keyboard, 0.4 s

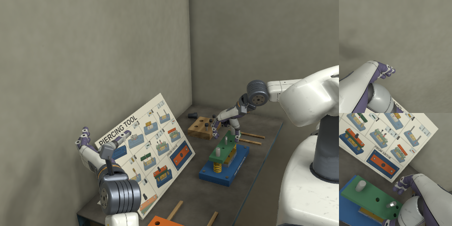R 179 680 1124, 0 100 0, -87 0 49, 65, tips 15 7 125, 24 86 125, 6 87 126, -10 41 64, -22 40 58. L -194 437 772, 21 -13 97, 98 -2 -22, 96, tips 15 12 123, 21 -106 124, 4 -106 125, -13 -107 122, -28 -104 102. Base. Camera 1632, -3 45 89, 100 6 0

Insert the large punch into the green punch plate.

R> r2 x1 ring 0 -2 2 little 0 -1 1
